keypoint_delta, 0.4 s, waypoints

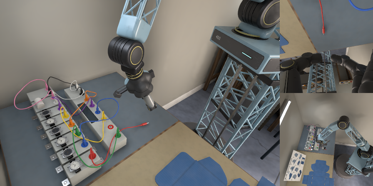R 72 456 536, 34 90 27, -45 -10 89, 21, tips 0 -23 158, 30 124 157, 0 21 160, -30 125 157. Base. Camera 612, 6 61 79, 100 -9 0

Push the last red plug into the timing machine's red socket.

R501599494504497513498492519t500500500i500501500m500500500r500500500 B500500500
